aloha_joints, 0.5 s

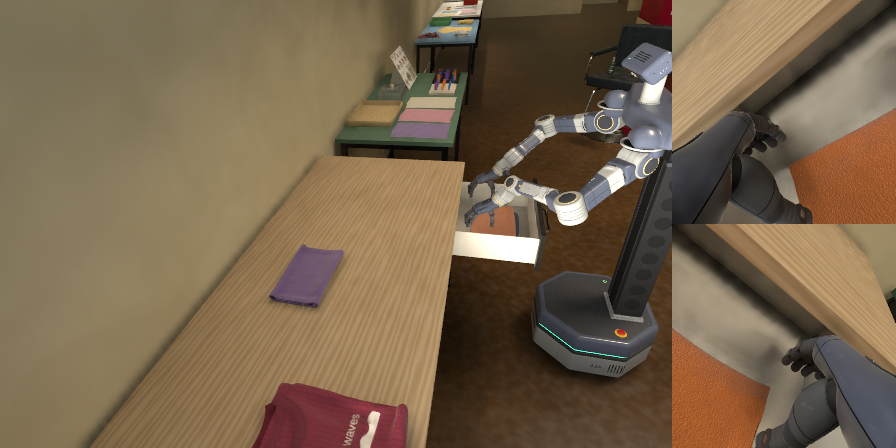R joints 35 69 -101 87 32 -60 70, 572 -119 742, 3 0 -100, 100 0 3, 83, tips 15 -2 124, 21 96 125, 4 96 125, -12 96 122, -27 94 107. L joints 38 69 -101 87 33 -59 68, 572 134 741, 3 0 -100, -100 0 -3, 84, tips 15 3 125, 21 -96 125, 4 -96 125, -13 -97 122, -28 -95 107. Torso joints 482. Base. Camera 618 1806 1801, 30 -79 -54, -95 -30 -9
[0.657, 1.209, -1.771, 1.522, 0.578, -1.024, 1.181, 0.87, 0.015, 0.003, 0.125, 0.021, -0.096, 0.125, 0.004, -0.096, 0.125, -0.013, -0.097, 0.122, -0.028, -0.095, 0.107, 0.614, 1.208, -1.768, 1.516, 0.564, -1.046, 1.215, 0.87, 0.015, -0.002, 0.124, 0.021, 0.096, 0.125, 0.004, 0.096, 0.125, -0.012, 0.096, 0.122, -0.027, 0.094, 0.107, 0.482, 0.000, 0.000, 0.000]

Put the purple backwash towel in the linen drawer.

[0.669, 1.343, -1.683, 1.624, 0.705, -1.129, 1.153, 0.78, 0.015, 0.000, 0.125, 0.021, -0.092, 0.125, 0.004, -0.091, 0.125, -0.013, -0.092, 0.122, -0.028, -0.093, 0.108, 0.625, 1.334, -1.671, 1.615, 0.693, -1.155, 1.176, 0.77, 0.015, 0.004, 0.125, 0.021, 0.091, 0.126, 0.004, 0.093, 0.125, -0.012, 0.091, 0.122, -0.028, 0.093, 0.108, 0.482, 0.000, 0.000, 0.000]
